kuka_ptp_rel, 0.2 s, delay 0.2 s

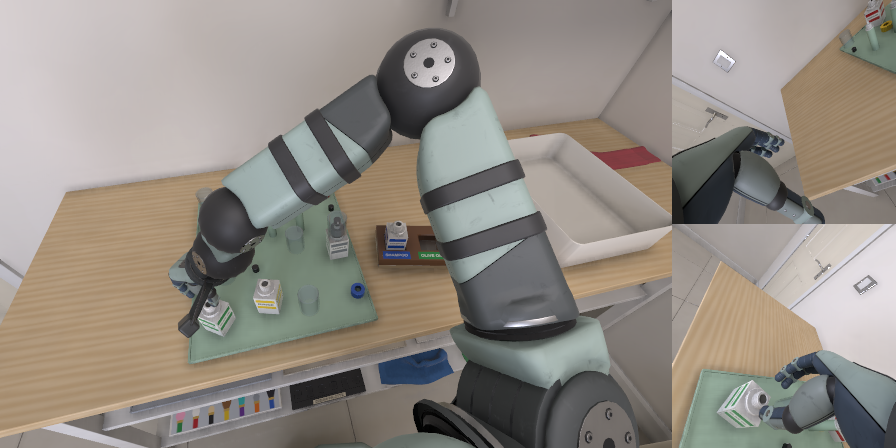R joints 128 15 57 118 42 12 -19, 461 5 118, 0 -1 -100, 87 50 0, 33, tips 13 16 105, 19 62 106, 5 63 105, -8 34 55. L joints 158 -8 -42 124 -39 -5 -15, 457 327 204, 0 0 -100, -100 0 0, 81, tips 13 10 103, 18 -89 104, 3 -89 105, -11 -90 102. Torso joints 666. Base. Head -33 48. Camera 120 -42 597, 56 -36 -75, -54 -84 0

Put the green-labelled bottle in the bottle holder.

R: PTP_REL {A1 -1.78, A2 -0.15, A3 -1.17, A4 0.46, A5 -1.21, A6 2.73, A7 -0.41}
